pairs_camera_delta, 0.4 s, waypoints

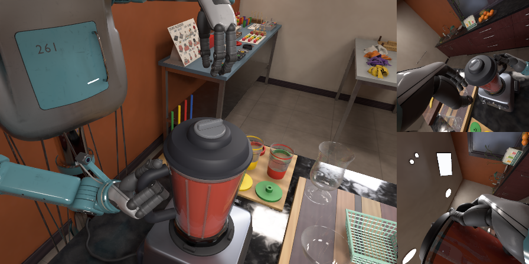R -46 71 469, 83 -55 -7, 24 47 -85, 0, tips 51 55 114, 20 40 65, 5 40 64. L 26 -130 529, -7 82 56, -45 -53 72, 26, tips 15 -27 124, 21 -67 125, 4 -67 125. Base. Camera 651, 5 -83 -56

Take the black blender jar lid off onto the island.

R: position x=+3 y=+4 z=+1 rotation rx=+0.3 ry=-0.5 rz=+1.7 thumb thumb_x=-20 thumb_y=+15 thumb_z=-4 index index_x=+1 index_y=+3 index_z=-3 middle middle_x=+0 middle_y=+1 middle_z=-2 | L: position x=-1 y=+54 z=-85 rotation rx=-0.4 ry=+1.4 rz=-0.2 grip=+1 thumb thumb_x=+0 thumb_y=+0 thumb_z=+1 index index_x=+0 index_y=-1 index_z=+0 middle middle_x=-1 middle_y=+0 middle_z=+0
